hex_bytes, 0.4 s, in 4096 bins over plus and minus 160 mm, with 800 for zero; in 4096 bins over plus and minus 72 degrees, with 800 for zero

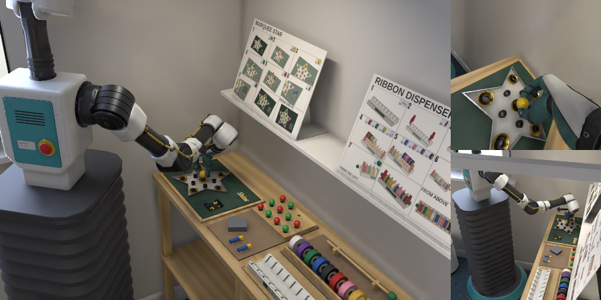R -72 1102 1776, 1 100 0, -76 1 65, 21, tips 14 29 124, 24 64 125, 6 64 125, -10 43 56, -22 42 51. Base. Camera 1160, 1 49 87, 100 -1 0

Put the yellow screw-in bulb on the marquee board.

8038047F3807809C2BF098007EB7FE80180680C800800800800800800800800800800800800
